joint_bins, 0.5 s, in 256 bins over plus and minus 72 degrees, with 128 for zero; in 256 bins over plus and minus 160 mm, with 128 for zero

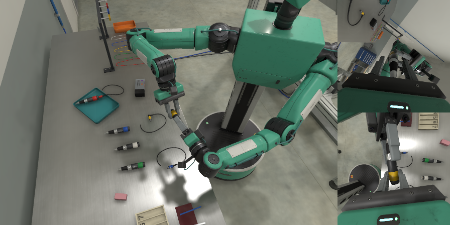R joints 64 78 -48 124 -84 82 -3, 494 -346 236, 29 30 -91, 73 -68 1, 25. L joints 61 -21 -42 45 117 -88 36, 526 -311 233, -68 -73 -1, 30 -29 91, 52. Torso joints 637. Camera 999 -200 936, -57 -19 -80, -31 95 0

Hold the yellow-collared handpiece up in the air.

128 128 128 128 128 128 128 0 128 128 128 129 128 128 129 28 128
